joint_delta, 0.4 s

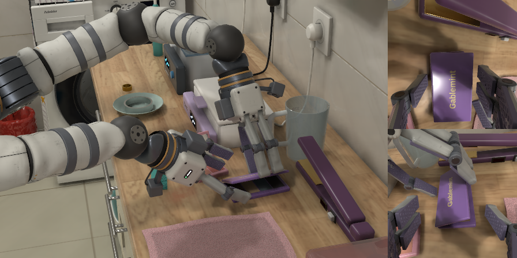R joints 128 -14 74 64 -97 -28 48, 510 288 35, 43 70 -57, 76 -62 -19, 93. L joints 147 64 62 89 -73 -64 -106, 539 342 39, 44 -23 -87, 67 -55 49, 71. Torso joints 374. Camera 985 -566 641, -48 75 -46, 85 53 -3

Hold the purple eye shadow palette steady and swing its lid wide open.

R504458493470493497523500 L503414486424513416497499
